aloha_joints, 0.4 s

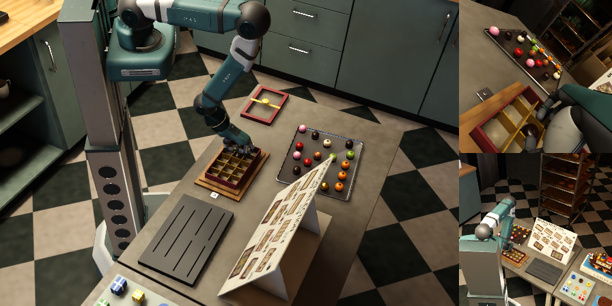R joints 23 78 131 -67 0, 355 -107 39, 0 0 -100, 92 -39 0, 18, tips 17 24 107, 17 70 108, 6 43 69. Torso joints 860. Base. Camera 228 -1265 1231, 6 70 -71, 100 -6 2
[0.396, 1.369, 2.284, -1.161, 0.002, 0.19, 0.017, 0.024, 0.107, 0.017, 0.070, 0.108, 0.006, 0.043, 0.069, 0.860, 0.000, 0.000, 0.000]

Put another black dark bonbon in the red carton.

[0.387, 1.316, 2.320, -1.145, 0.002, 0.19, 0.017, 0.023, 0.107, 0.017, 0.071, 0.108, 0.006, 0.043, 0.074, 0.860, 0.000, 0.000, 0.000]
